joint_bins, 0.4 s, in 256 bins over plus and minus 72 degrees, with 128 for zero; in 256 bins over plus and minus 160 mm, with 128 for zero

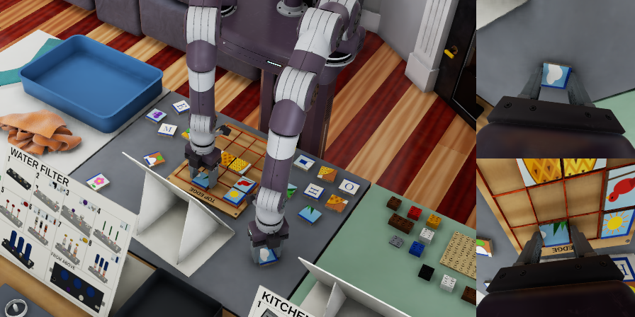R joints -29 62 38 80 7 0 23, 345 -28 31, 0 0 -100, 1 100 0, 57. L joints 10 73 29 61 1 17 42, 466 263 18, -1 -1 -100, -79 61 0, 50. Torso joints 808. Base. Camera 1396 747 1389, -61 -38 -70, -55 83 3

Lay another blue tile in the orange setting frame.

135 120 130 131 119 130 119 161 123 112 137 141 128 123 115 125 129 128 128 128
